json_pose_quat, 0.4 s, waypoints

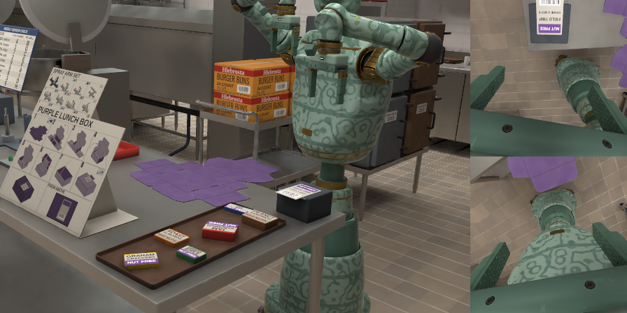R 284 4 1329, 0 0 -100, 0 -100 0, 110. L 423 405 1243, 0 0 -100, 0 -100 0, 110. Base. Camera 1440 1572 1498, -51 -82 -28, -85 52 4
{"right": {"position": [0.284, 0.004, 1.329], "rotation": [0.001, 1.000, 0.000, -0.001], "gripper": 0.110}, "left": {"position": [0.423, 0.405, 1.243], "rotation": [0.000, 1.000, 0.000, -0.002], "gripper": 0.110}, "base": [0.000, 0.000, 0.000]}

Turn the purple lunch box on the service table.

{"right": {"position": [0.285, 0.004, 1.329], "rotation": [0.000, 1.000, 0.000, -0.001]}, "left": {"position": [0.424, 0.404, 1.243]}, "base": [0.032, -0.044, 0.222]}
